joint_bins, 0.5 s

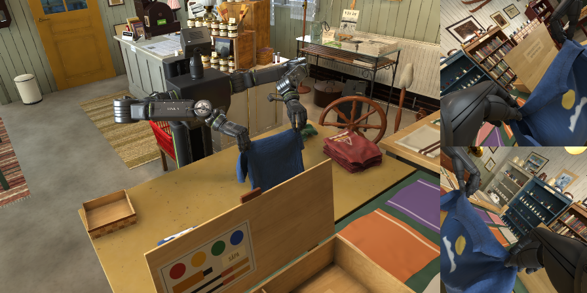R joints 120 47 -110 109 67 -38 52, 590 -100 261, 35 19 -92, 81 43 39, 0, tips 15 34 106, 18 46 107, 4 41 104, -11 38 102, -24 39 92. L joints 110 53 -97 111 63 -47 49, 590 134 256, 36 -16 -92, -84 37 -39, 0, tips 13 -36 105, 18 -47 107, 3 -45 107, -10 -38 103, -23 -40 92. Torso joints 627. Base. Camera 1439 -671 888, -75 41 -52, 52 85 -8

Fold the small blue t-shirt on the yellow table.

131 137 119 162 118 113 147 0 128 128 128 128 128 128 128 128 128 128 128 128 128 128 128 125 140 124 160 122 111 143 0 128 128 128 128 128 128 128 128 128 128 128 128 128 128 128 127 128 128 128
